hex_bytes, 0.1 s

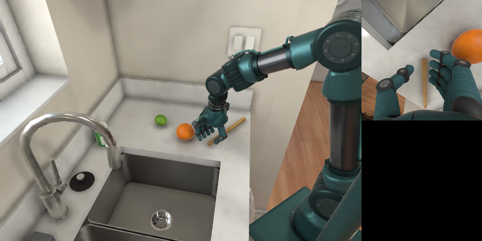R 111 674 738, -5 100 5, -66 -7 74, 32, tips 0 -26 144, 35 24 146, 12 24 146, -12 24 146, -35 24 146. Camera 1643, -1 63 78, 100 1 0

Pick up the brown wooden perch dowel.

7E480A801800800800BEC800800800800800800800800800800800800800800800
